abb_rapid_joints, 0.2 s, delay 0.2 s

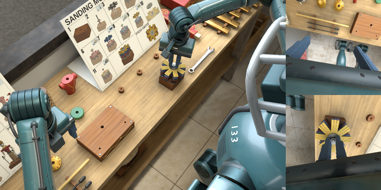R joints 110 44 -111 107 -79 79 127, 443 -190 103, 0 -1 -100, 93 37 0, 12. L joints 111 60 -86 95 103 -111 38, 442 332 254, 0 0 -100, 0 -100 0, 110. Torso joints 254. Base. Camera 93 438 952, 34 -44 -83, -77 -63 2
T_ROB_R: MoveAbsJ [110.1,44.2,-111.4,107.0,-78.5,79.5,127.3], vmax, fine, tool0;
T_ROB_R: g_MoveTo 12.2;
T_ROB_L: MoveAbsJ [110.9,60.2,-86.1,95.3,103.1,-110.7,37.9], vmax, fine, tool0;
T_ROB_L: g_MoveTo 110.0;
Set_torso [253.9];
Set_base [0.0,0.0,0.0];

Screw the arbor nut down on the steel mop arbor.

T_ROB_R: MoveAbsJ [110.0,44.2,-111.4,107.0,-78.5,79.5,127.3], vmax, fine, tool0;
T_ROB_R: g_MoveTo 27.2;
Set_base [-0.2,0.0,0.0];
